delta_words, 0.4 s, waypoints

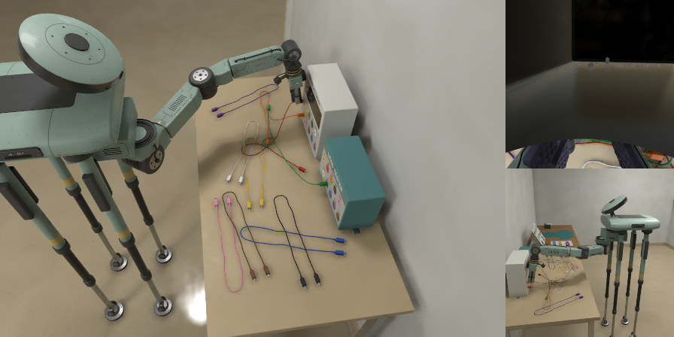R 196 1055 1276, 19 98 3, 15 0 -99, 12. Base. Camera 1175, 0 77 64, 100 0 0

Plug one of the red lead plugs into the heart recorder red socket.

R right 14 up 4 away 1 tipright 2 close 12 B500500500
